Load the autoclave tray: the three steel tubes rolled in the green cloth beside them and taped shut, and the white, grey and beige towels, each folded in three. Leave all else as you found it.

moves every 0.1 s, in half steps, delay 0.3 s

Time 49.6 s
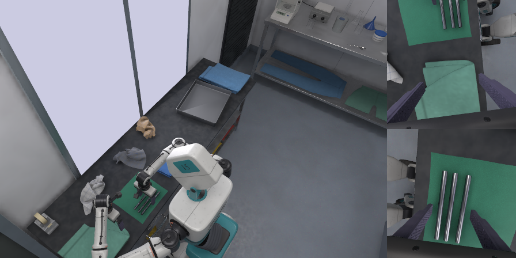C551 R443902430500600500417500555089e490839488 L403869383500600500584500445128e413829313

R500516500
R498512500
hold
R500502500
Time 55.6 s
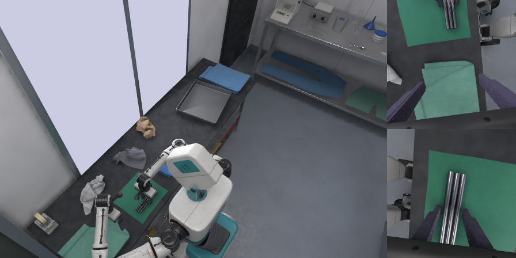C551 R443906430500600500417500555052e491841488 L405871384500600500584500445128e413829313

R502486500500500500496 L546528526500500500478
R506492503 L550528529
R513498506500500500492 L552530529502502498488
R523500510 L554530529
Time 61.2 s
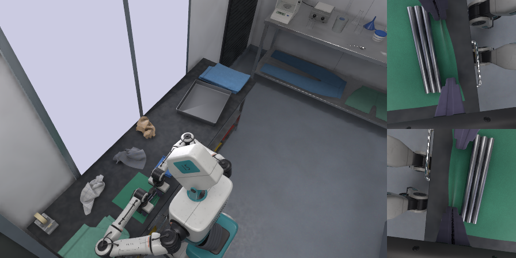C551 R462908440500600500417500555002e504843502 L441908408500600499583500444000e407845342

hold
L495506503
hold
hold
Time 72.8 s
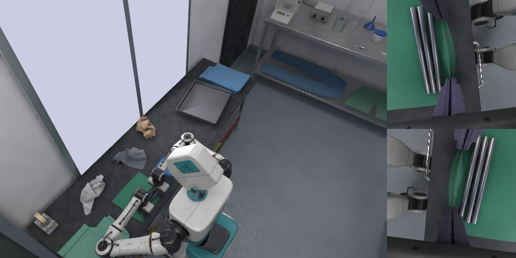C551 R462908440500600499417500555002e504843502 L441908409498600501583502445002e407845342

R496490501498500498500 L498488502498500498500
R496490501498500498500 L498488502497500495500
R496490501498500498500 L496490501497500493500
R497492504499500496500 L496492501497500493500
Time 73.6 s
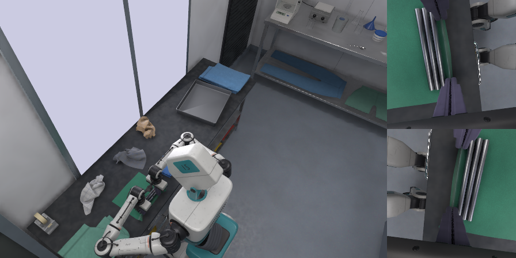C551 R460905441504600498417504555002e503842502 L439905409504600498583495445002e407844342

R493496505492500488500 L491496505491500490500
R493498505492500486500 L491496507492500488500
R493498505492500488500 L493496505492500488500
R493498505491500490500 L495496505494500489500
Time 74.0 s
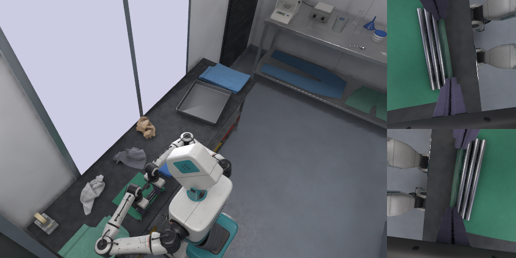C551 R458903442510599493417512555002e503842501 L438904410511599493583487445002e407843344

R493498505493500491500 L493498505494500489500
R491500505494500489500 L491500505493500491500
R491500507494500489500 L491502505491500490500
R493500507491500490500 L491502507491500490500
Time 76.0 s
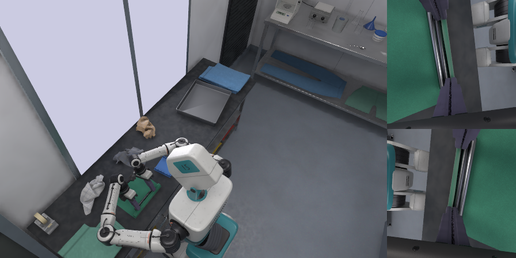C551 R452903446539589474426546549002e495844493 L431903415539589475574454451002e407842357

R493498505492500486500 L493498503490500486500
R493498505492500486500 L493498505490500488500e507494530
R497500504492500488500 L497500504491500490500
R498500502493500493500 L498498502495500493500e503492519
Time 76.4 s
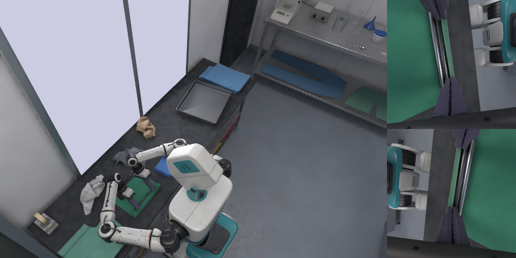C551 R451903447546583470431555546002e492843489 L430903415546583470569445454002e408841361

Re493494493
hold
hold
hold
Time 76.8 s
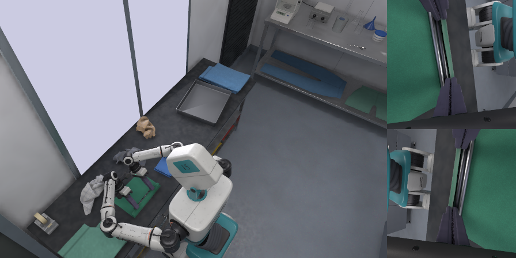C551 R450903447553577465436564542002e488843483 L429902416553577465565437457002e409840366

L500502500498500498500
hold
R500498500500500500506 L500500500500500500514
L500496500500500500506e498486498
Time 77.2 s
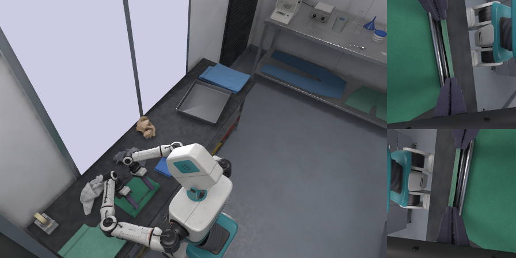C551 R450903448553577465436564542002e488842483 L429902416553577465565437457002e409840366

R500496500500500498511 L500494500500500500511
R502494500 L500494500
R502496498500500500506 L500494498500500500510
R500494498 L502494498
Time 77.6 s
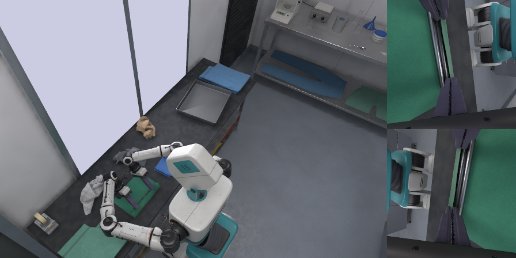C551 R450902447553577465436564542012e488842483 L429902416554577465564436458002e409839367

R500494498500500500507e500490502 L502494500500500500506
R500494500 L500494500
R502494500500500500506 L500494500500500500506e500490502
L502496498e498488498
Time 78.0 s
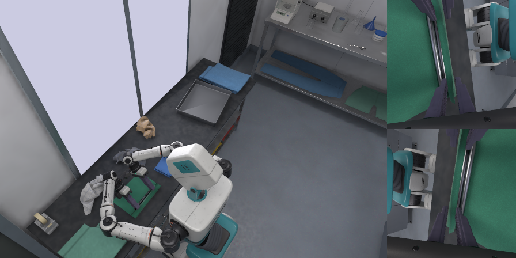C551 R450901447553577465436564542026e488842483 L429901416554577465564436458026e408838366

hold
R500500500
hold
hold
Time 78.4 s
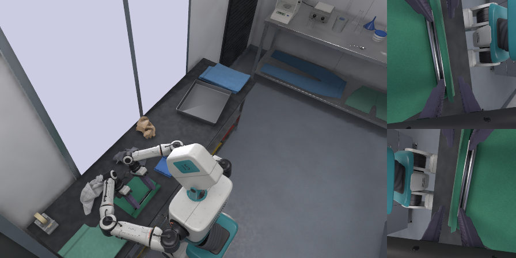C551 R450900447553577465436564543032e488840484 L430900416553577465564436458032e408836366

R500500500
R500500500503500505500 L500502500503500505500
R502502498508500514500 L500504500508500512500
R502504498513500520500 L500506500515500521500
R502506498518500525500 L502506498518500525500
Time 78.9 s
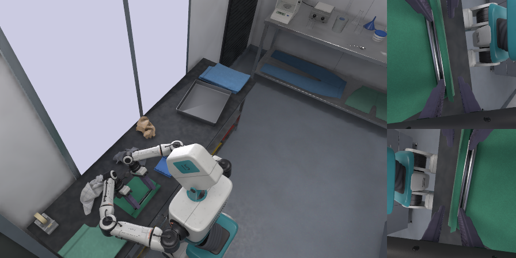C551 R450900447553577465436564543032e488840484 L430900415553577465564436458032e408836366

R502506498519500530500 L502506498519500530500
R502506498521500530500 L502508500521500530500
R502504498521500530500e527476531 L500508500521500530500
R500504498519500530500 L500506500521500530500
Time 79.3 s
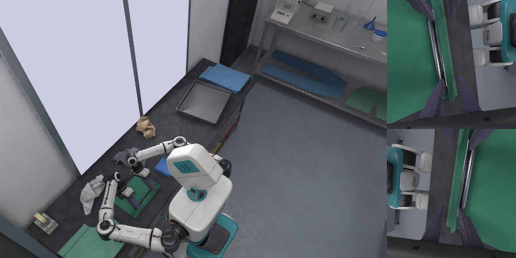C551 R451901447542587473428550548032e493838492 L430901415542587473572450452032e406833359

R500504500516500525500 L500504500518500525500
R500504500515500521500 L500504502515500521500
R498502502511500518500 L495504503511500516500
R493502503508500514500 L493504505510500514500
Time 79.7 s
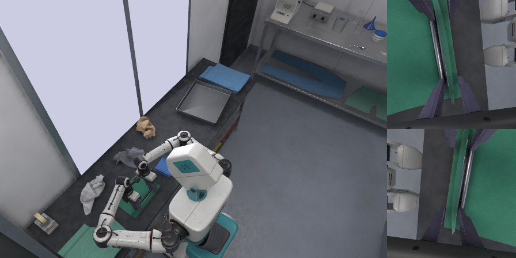C551 R451902446520597487419524554032e499833499 L430902415520597487581477446032e405829350

R488504508507500509500 L489504506509500510500
R486504510507500507500e502490502 L486504508507500509500
R484504511505500507500e500488500 L486504510505500507500e502496502
R484502511503500505500e498496500 L484502511503500505500e499494506
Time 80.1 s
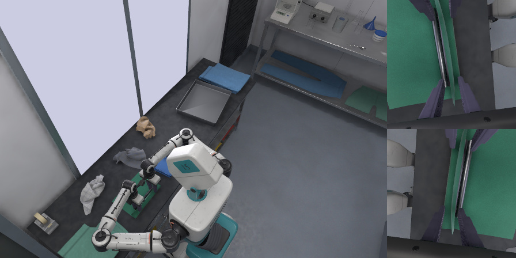C551 R450902447506600496417507555032e501832501 L429903416506600496583493445032e405828346

R486502512 L482500511e501496508
R486502510502500502500 L486502512e501498508
R484502509 L486502512
R482500511 L484500511
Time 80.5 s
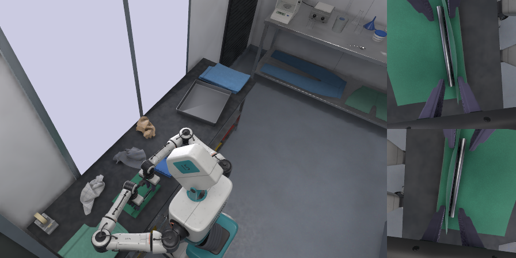C551 R447903449501600499417501555032e501830501 L426904418500600500584500445032e405828346

R482498513 L480498513
R482500513 L480500513
R479500515 L479500515
R477498516 L477498516
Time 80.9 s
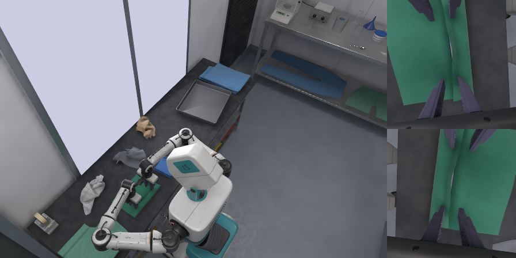C551 R443903451500600500417500555032e500830501 L422904420500600500583500445032e405828348

R475496518 L475496518
R470496519 L470494519
R468494521 L468494521
R466494523 L468494523
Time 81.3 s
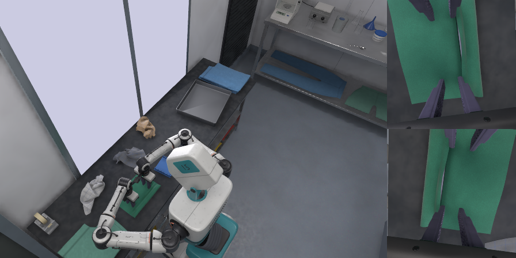C551 R439903455500600500417500555032e499831499 L418904424500600500583500445032e405828350

R468492523500500500500 L468494523
R468494521 L468492521
R470494519 L470494519
R475496518 L473496518
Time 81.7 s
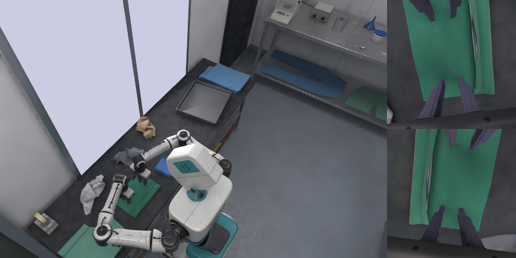C551 R432902459500600500417500555032e497831497 L411903428501600500583500445032e406828353

R477500516e488492488 L477500516
R479504515 L479504515e502498514
R482508513 L482508513e504498515
R484514511500500500500 L484512511e502504514
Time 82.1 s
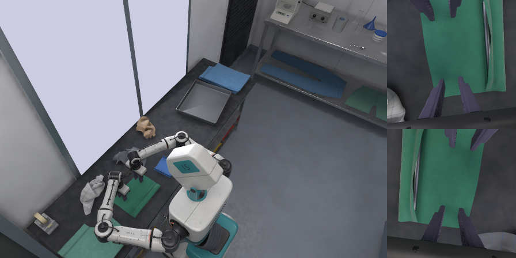C551 R426901463500600500417501555032e494830494 L404901432501600500583500445032e406828357

R486516510 L486516510500500500500e502508513
R486510508500500500500 L488510508
R493508505 L493508505498500500500
hold
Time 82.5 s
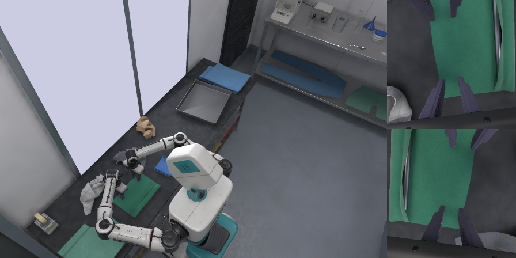C551 R422903466501600500417501555032e492830491 L400903435500600500583500445032e407828360

R500500500500500500500 L500500500500500500500
R500500500
L500500500
R500502500 L500502500
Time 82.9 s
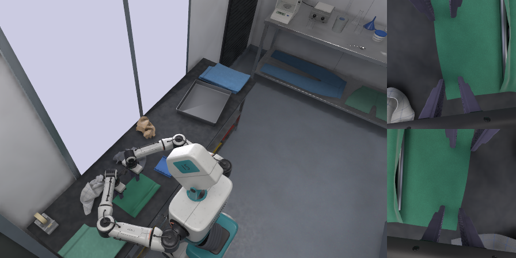C551 R420904467501600499417501555032e491831490 L398905436501600499583499445032e407829363

R500506500 L500506498
R502510498 L500510498
R502512498 L502512498
R502510498 L502510500
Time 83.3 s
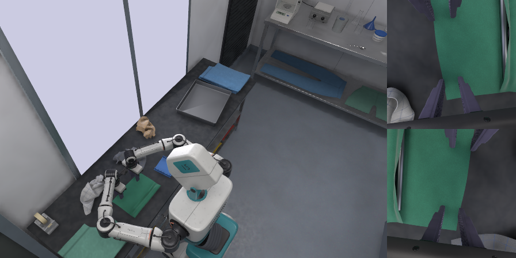C551 R420905467501600499417501555032e491831490 L399905436501600500583499445032e407829362

R502508498 L500510500
R502506498
hold
L500500500
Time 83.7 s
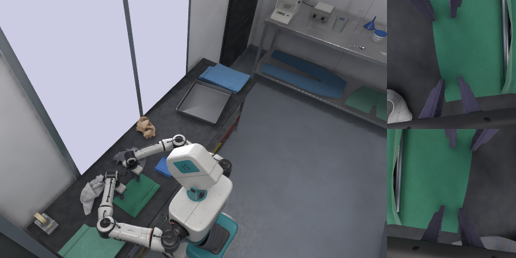C551 R420907467501600499417501555032e491833490 L399907436501600500583499445032e407830362

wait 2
R500502500 L500502500
R500506500 L500504500
R500510500 L500506500
R500512500 L500508500500500500497
R500516500 L500510500
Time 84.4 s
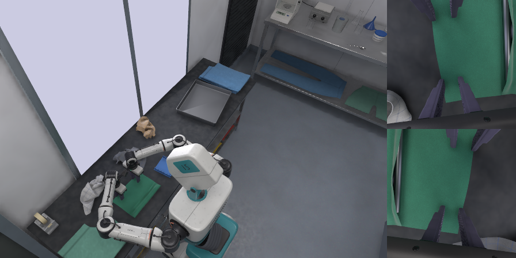C551 R420908467501600499417501555032e491833490 L399908436501600500583499445032e407831362

R500516500498500498497
R500514500498500498494 L500510498498500498497
L502510498
R502514498 L502512498500500500497
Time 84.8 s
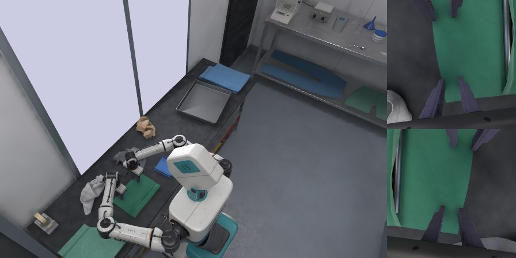C551 R420908467500600500417500555031e491833490 L399908436500600500583500445029e407831362

R505512497
R505512497498498498495 L503510496498500498497
hold
R505514495
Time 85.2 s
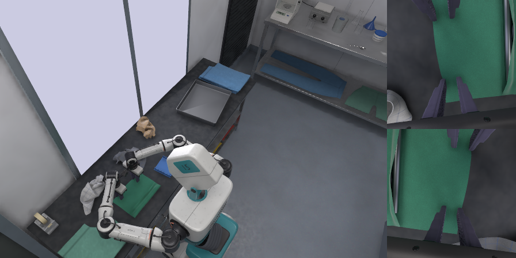C551 R420908467500600500417500555026e491833490 L399908436500600500584500445024e407831362

hold
R507514495498500498495 L503510496498500500495
hold
L505512497
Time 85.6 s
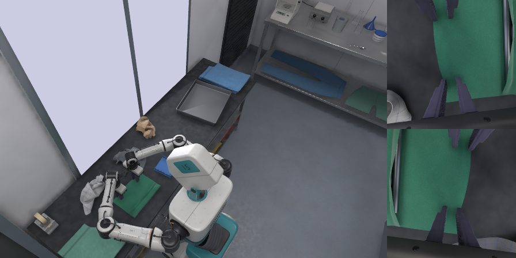C551 R420908467500600500416500555022e491834490 L399908436500600500584500445022e407831362

R505512497
R505512497498500498495 L503512496500500498495
R507514497 L505512497
R505514497 L503510496
hold
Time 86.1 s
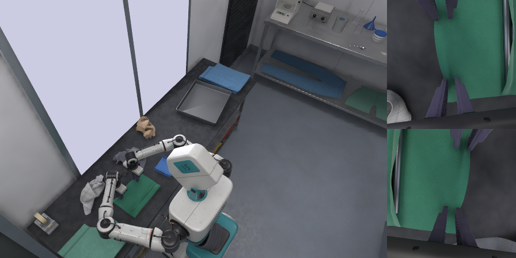C551 R420908467500600500416500555017e491834490 L399908436500600500584500445017e407831362

R505514497499500496496 L503512496498502498497
R507514497
hold
hold
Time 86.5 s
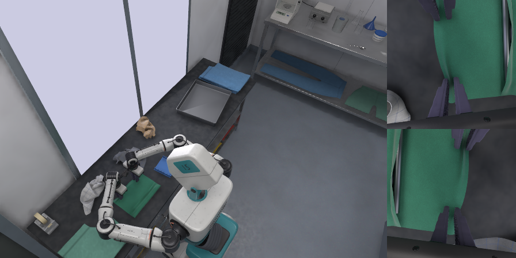C551 R420908466500600500416500555013e492834491 L399908436500600501584500445012e407831361

R507514497498500498497 L503512496498500500497
L503510496
R507514497
hold
